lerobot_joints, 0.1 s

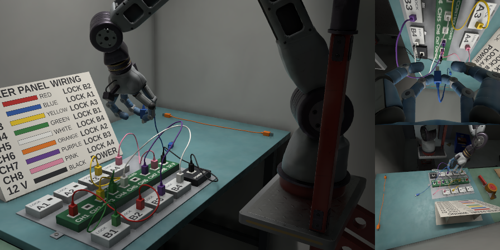R joints -28 21 109 -22 66 33, 725 130 201, -4 -42 -91, 99 9 -9, 46, tips 18 -30 130, 18 31 129, -18 13 144, -18 -14 145. Torso joints 391. Base. Camera 50 986 533, 50 -81 -31, -85 -53 1
{"j1.pos": -27.6, "j2.pos": 21.3, "j3.pos": 108.8, "j4.pos": -22.4, "j5.pos": 65.9, "j6.pos": 33.2, "grip.pos": 36, "thumb_x.pos": 18.3, "thumb_y.pos": -30.5, "thumb_z.pos": 130.0, "index_x.pos": 18.4, "index_y.pos": 31.2, "index_z.pos": 129.0, "middle_x.pos": -18.4, "middle_y.pos": 13.4, "middle_z.pos": 144.2, "ring_x.pos": -18.4, "ring_y.pos": -13.6, "ring_z.pos": 144.6, "t1.pos": 391.4, "forward.pos": 0.0, "left.pos": 0.0, "turn_left.pos": 0.0}

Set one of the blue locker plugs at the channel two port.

{"j1.pos": -34.1, "j2.pos": 27.3, "j3.pos": 103.3, "j4.pos": -24.4, "j5.pos": 68.2, "j6.pos": 45.6, "grip.pos": 36, "thumb_x.pos": 18.4, "thumb_y.pos": -29.7, "thumb_z.pos": 129.7, "index_x.pos": 18.4, "index_y.pos": 31.1, "index_z.pos": 129.1, "middle_x.pos": -18.4, "middle_y.pos": 0.9, "middle_z.pos": 138.7, "ring_x.pos": -18.4, "ring_y.pos": -0.9, "ring_z.pos": 139.0, "t1.pos": 391.4, "forward.pos": 0.0, "left.pos": 0.0, "turn_left.pos": 0.0}
